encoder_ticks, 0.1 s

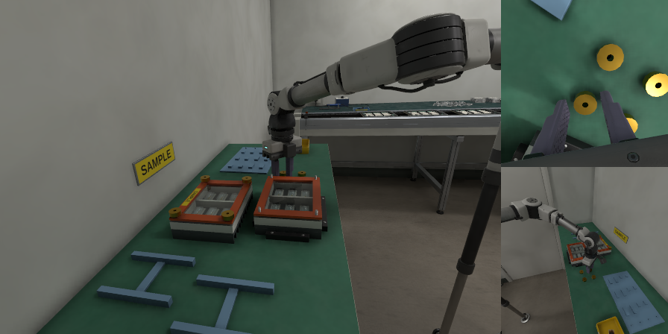R joints -26 92 107 89 -92 -73 -1, 773 -163 20, 1 0 -100, -88 -47 -1, 37. Torso joints 684. Base. Camera 868 574 346, 0 -93 -36, -100 2 -6
1756,3098,3269,3057,996,1222,2041,37,684,0,0,2048

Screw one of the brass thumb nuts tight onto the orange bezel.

1757,3091,3273,3054,1004,1227,2041,37,684,0,0,2048
